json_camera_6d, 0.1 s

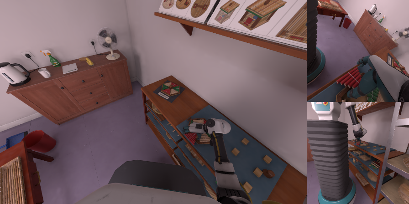R 269 237 727, 0 66 75, -89 -34 30, 87, tips 15 -4 124, 24 99 125, 6 98 125, -10 41 60, -22 40 54. Base. Camera 1559, 0 -66 -76
{"arm": {"position": [0.269, 0.237, 0.727], "rotation": [-0.451, 0.673, -0.586, -0.892, -0.338, 0.299], "gripper": 0.087, "thumb": [0.015, -0.004, 0.124], "index": [0.024, 0.099, 0.125], "middle": [0.006, 0.098, 0.125], "ring": [-0.010, 0.041, 0.060], "little": [-0.022, 0.040, 0.054]}, "base": [0.000, 0.000, 0.000]}

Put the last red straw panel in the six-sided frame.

{"arm": {"position": [0.268, 0.233, 0.723], "rotation": [-0.451, 0.673, -0.586, -0.892, -0.338, 0.299], "gripper": 0.086, "thumb": [0.015, -0.003, 0.124], "index": [0.023, 0.098, 0.125], "middle": [0.006, 0.097, 0.125], "ring": [-0.010, 0.041, 0.064], "little": [-0.021, 0.039, 0.058]}, "base": [0.000, 0.000, 0.000]}
